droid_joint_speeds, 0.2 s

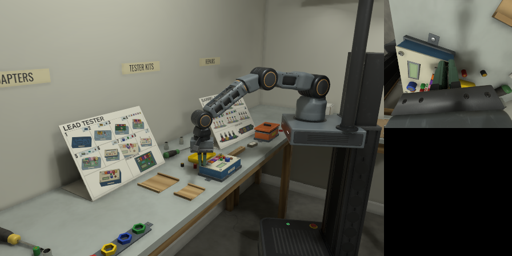R joints -34 74 48 1 59 120, 563 345 63, -2 0 -100, 100 7 -2, 7. Torso joints 584. Base. Camera 429 1469 540, 15 -95 -28, -99 -16 -1

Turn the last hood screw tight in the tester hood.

[0.00, 0.00, -0.01, -0.01, 0.01, 2.21, 0.76, 0.000, 0.000, 0.000, 0.00]
